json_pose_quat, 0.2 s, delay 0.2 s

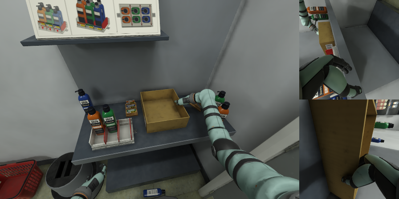R 641 -331 895, 74 -6 -67, 0 100 -9, 0, tips 14 33 104, 19 45 105, 4 44 105. L 333 190 810, 67 36 -65, -49 87 -3, 45, tips 13 -10 104, 17 -68 106, 3 -68 105. Base. Head -11 38. Camera 115 -17 1434, 73 -15 -67, -19 -98 1
{"right": {"position": [0.641, -0.331, 0.895], "rotation": [0.403, -0.018, 0.914, -0.042], "gripper": 0.000, "thumb": [0.014, 0.033, 0.104], "index": [0.019, 0.045, 0.105], "middle": [0.004, 0.044, 0.105]}, "left": {"position": [0.333, 0.190, 0.810], "rotation": [0.409, -0.237, 0.876, 0.095], "gripper": 0.045, "thumb": [0.013, -0.010, 0.104], "index": [0.017, -0.068, 0.106], "middle": [0.003, -0.068, 0.105]}, "base": [0.000, 0.000, 0.000], "head": [-0.196, 0.660]}

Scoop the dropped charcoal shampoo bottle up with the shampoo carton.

{"right": {"position": [0.641, -0.331, 0.902], "rotation": [0.405, -0.021, 0.912, -0.050], "thumb": [0.016, 0.055, 0.093], "index": [0.016, 0.030, 0.098], "middle": [0.004, 0.035, 0.101]}}
